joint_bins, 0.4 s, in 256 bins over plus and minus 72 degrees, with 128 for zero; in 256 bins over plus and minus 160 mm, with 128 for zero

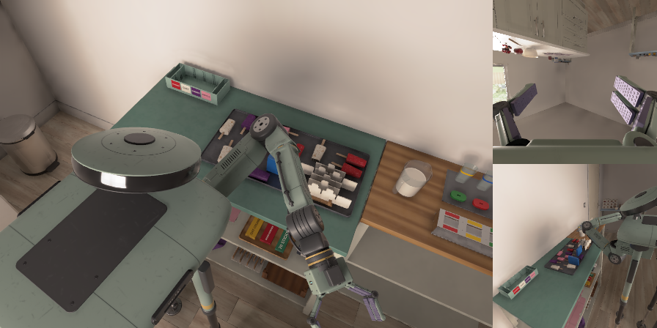R joints 11 114 63 122 -92 -29 -34, 143 -527 341, -56 -78 -28, 81 -58 0, 120. Torso joints 618. Base. Camera -120 -418 1124, 52 32 -79, 54 -84 2

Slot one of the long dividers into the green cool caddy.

128 128 128 128 128 128 128 255 128 168 188 133
